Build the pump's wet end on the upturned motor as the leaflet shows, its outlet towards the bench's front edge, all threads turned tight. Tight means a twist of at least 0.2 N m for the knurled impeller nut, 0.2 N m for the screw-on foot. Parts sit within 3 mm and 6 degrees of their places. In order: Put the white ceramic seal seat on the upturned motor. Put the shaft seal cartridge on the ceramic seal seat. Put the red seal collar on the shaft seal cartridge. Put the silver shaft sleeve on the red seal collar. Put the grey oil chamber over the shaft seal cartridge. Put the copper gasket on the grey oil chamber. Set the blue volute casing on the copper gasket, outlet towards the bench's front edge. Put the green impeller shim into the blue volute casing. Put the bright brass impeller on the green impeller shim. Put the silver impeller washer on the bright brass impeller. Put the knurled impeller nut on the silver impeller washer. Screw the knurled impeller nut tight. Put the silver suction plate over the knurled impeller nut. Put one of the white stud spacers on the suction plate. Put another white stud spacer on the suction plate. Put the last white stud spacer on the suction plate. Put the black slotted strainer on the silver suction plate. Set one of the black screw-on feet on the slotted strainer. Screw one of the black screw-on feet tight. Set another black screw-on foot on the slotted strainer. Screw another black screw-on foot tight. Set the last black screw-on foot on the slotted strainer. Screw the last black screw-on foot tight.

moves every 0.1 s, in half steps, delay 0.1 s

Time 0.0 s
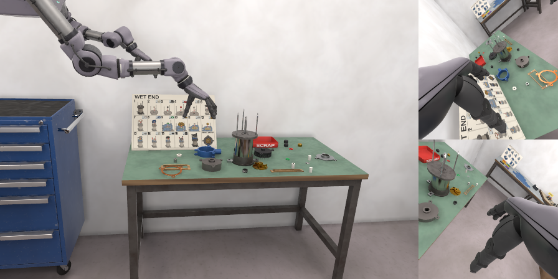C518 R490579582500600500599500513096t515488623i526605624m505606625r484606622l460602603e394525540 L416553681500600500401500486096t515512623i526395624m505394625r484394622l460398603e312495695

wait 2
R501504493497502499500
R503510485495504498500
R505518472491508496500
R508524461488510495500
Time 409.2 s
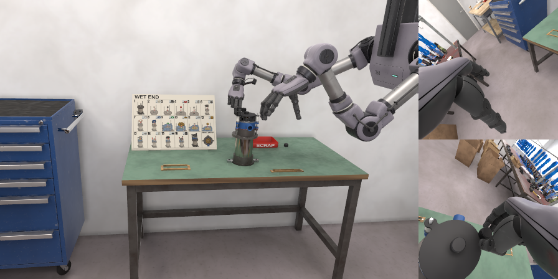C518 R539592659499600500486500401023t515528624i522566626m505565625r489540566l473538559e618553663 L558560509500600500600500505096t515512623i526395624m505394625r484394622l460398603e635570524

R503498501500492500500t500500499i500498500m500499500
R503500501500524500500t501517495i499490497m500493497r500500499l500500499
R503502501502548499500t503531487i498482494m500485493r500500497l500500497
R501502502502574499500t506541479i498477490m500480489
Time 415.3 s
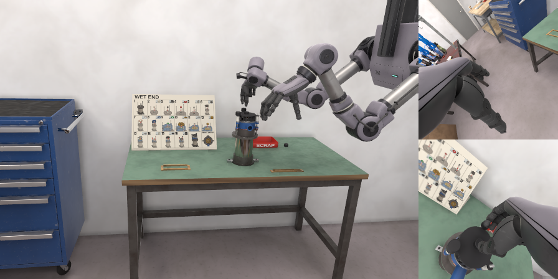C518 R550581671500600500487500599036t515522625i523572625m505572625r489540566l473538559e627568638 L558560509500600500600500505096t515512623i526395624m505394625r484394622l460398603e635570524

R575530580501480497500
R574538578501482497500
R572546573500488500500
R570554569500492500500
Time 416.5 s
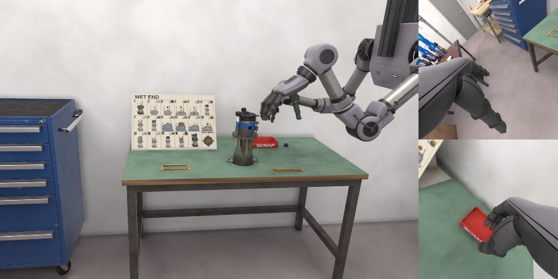C518 R594614713501600500472500596036t515521625i523572625m505572625r489540566l473538559e682583686 L558560509500600500600500505096t515512623i526395624m505394625r484394622l460398603e635570524

R574568553500510500500
R575566555500510500500
R575562555500508500500
R578560555500508500500
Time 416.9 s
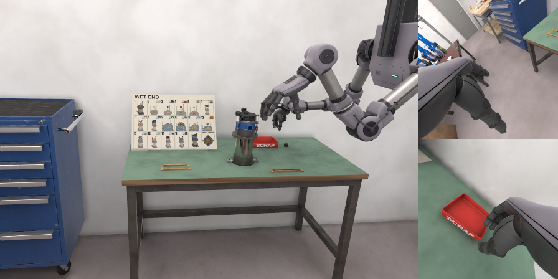C518 R609628724501600500479500598036t515521625i523572625m505572625r489540566l473538559e697575697 L558560509500600500600500505096t515512623i526395624m505394625r484394622l460398603e635570524

R580558554500508500500
R577554554500508500500
R563550545
R545544532
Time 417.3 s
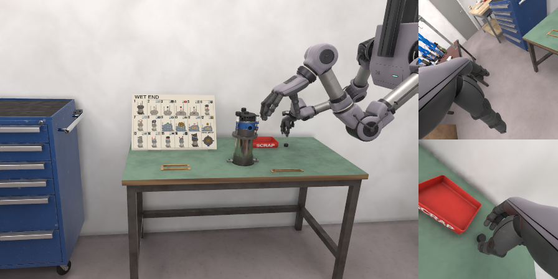C518 R625640735501600500485500599036t515521625i523572625m505572625r489540566l473538559e707567704 L558560509500600500600500505096t515512623i526395624m505394625r484394622l460398603e635570524

R523526517
R509510504
hold
R500500500
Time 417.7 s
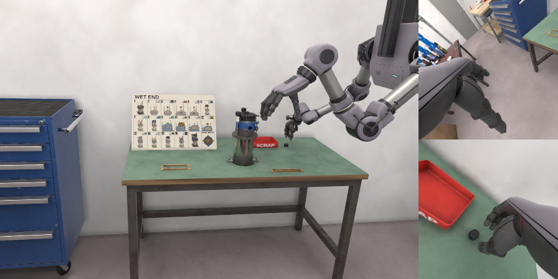C518 R631646740501600500485500599036t515521625i523572625m505572625r489540566l473538559e710566704 L558560509500600500600500505096t515512623i526395624m505394625r484394622l460398603e635570524

R498504501
R490522508
R482540512
R482548510
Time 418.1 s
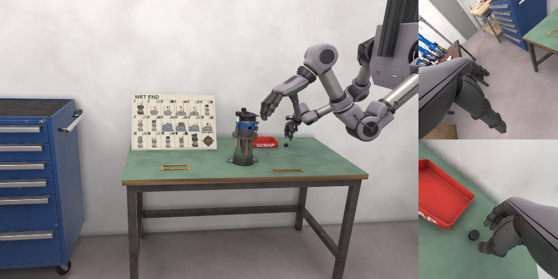C518 R630648741501600500485500599036t515521625i523572625m505572625r489540566l473538559e709567703 L558560509500600500600500505096t515512623i526395624m505394625r484394622l460398603e635570524

R489544506
R496536502501500502500
R498528501
R500516500
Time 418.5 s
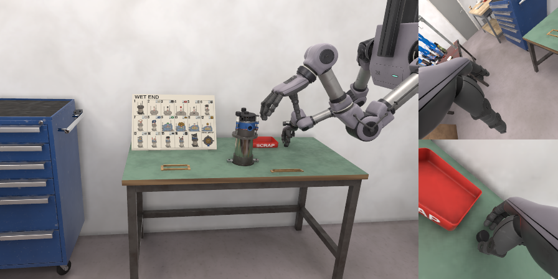C518 R628657742501600500485500599036t515521625i523572625m505572625r489540566l473538559e704575696 L558560509500600500600500505096t515512623i526395624m505394625r484394622l460398603e635570524

hold
hold
hold
Rt500505500i500497500m500497500
Rt500507500i500496500m500495500
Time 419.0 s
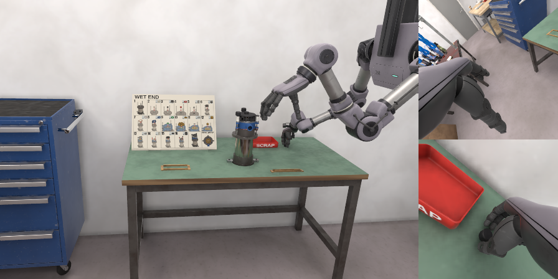C518 R628659742500600500485500599036t515521625i523572625m505572625r489540566l473538559e703576694 L558560509500600500600500505096t515512623i526395624m505394625r484394622l460398603e635570524

Ri500496500
Rt500506500i500496500m500495500
Rt500505500i500496500m500495500
Rt500505500i500496500m500495500
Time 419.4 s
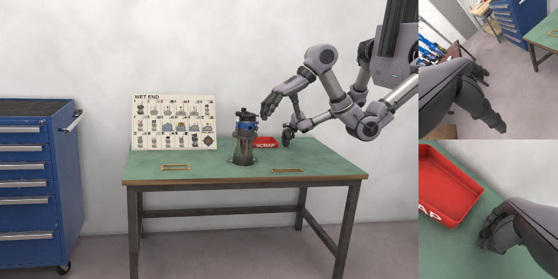C518 R628659742500600500485500599024t515528625i522568625m505567625r489540566l473538559e703576694 L558560509500600500600500505096t515512623i526395624m505394625r484394622l460398603e635570524

Rt500500499i500495500m500500499
Rt500507498i500498500m500497499
Rt502518494i500494498m500492497r500500498l500500498
Rt503527490i499490496m500488495r500500497
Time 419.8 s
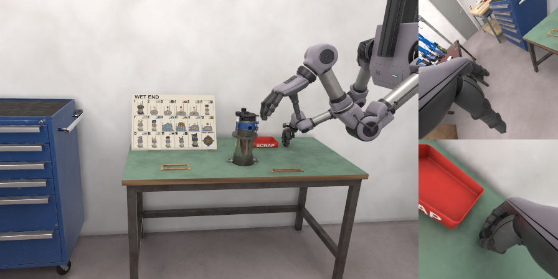C518 R628659742500600500485500599021t515529625i522565626m505565625r489540566l473538559e703576694 L558560509500600500600500505096t515512623i526395624m505394625r484394622l460398603e635570524

Rt502521493i499491497m500490496l500500497
Rr500500497
Rt502519494r500500497l500500498
Rl500500498
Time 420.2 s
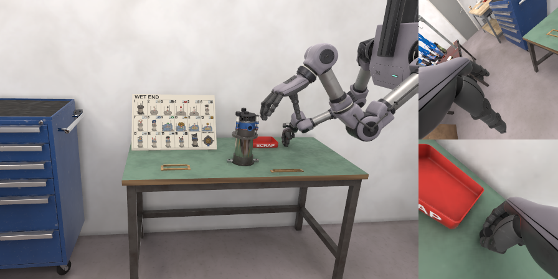C518 R628659742500600500485500599018t515532624i522565625m505565625r489540562l473538556e703576694 L558560509500600500600500505096t515512623i526395624m505394625r484394622l460398603e635570524

Rr500500497l500500498
R500494500
R500484500r500501497l500501498
R500472500500498500500
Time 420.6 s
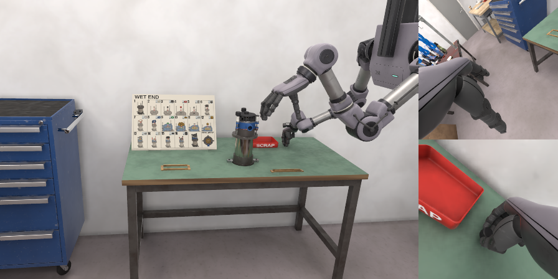C518 R628658742500600500485500599018t515532624i522565625m505565625r489540559l473538554e703576695 L558560509500600500600500505096t515512623i526395624m505394625r484394622l460398603e635570524

R500464500500492500500
R495462496500484500500r500501498l500501498
R489464488499472498500
R479466477499464498500
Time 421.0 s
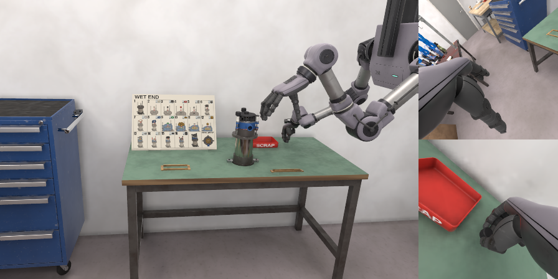C518 R627651741500600500478500597018t515532624i522565625m505565625r488541557l472539552e707571700 L558560509500600500600500505096t515512623i526395624m505394625r484394622l460398603e635570524

R470464471500460500500r500501499l500501499
R466464464498460501500
R464462458498460501500
R460456456500460500500
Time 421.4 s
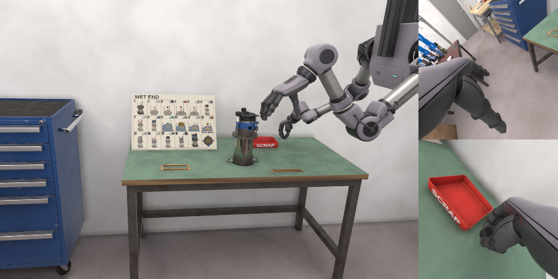C518 R621644735500600500451500587018t515532624i522565625m505565625r488543555l472540551e710565705 L558560509500600500600500505096t515512623i526395624m505394625r484394622l460398603e635570524

R457452451500460500500
R455448447498460501500
R456446444498460501500t502520493i499490497m500489496
R455440443500462500500t502519494m500490496
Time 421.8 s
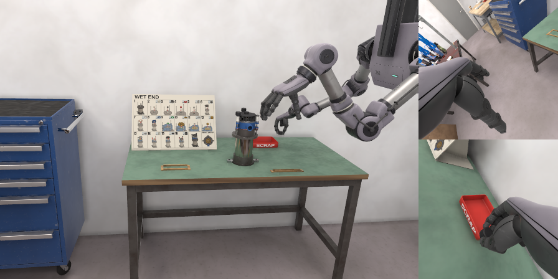C518 R612634724500600500428500570018t515532624i522565625m505565625r488543555l472540551e709560709 L558560509500600500600500505096t515512623i526395624m505394625r484394622l460398603e635570524

R453434439500462500500t503522492i499489496m500488495
R451430436500460500500t502519494i499491497m500490496
R453426435497460499500t503522492i499489496m500488495
R452424433497460499500t503524491i499488497m500487495
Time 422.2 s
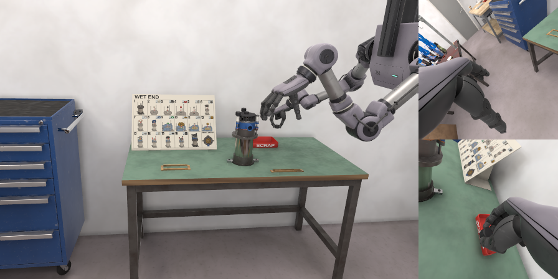C518 R603620712500600501412499547018t515532624i522565625m505565625r488543555l472540551e705554715 L558560509500600500600500505096t515512623i526395624m505394625r484394622l460398603e635570524

R452420433500460500500t503527489i499487496m500486494
R451422431500460500500
R450424429500458500500t502520493i499490497m500490496
R451428431498460501500t502518494i499491497
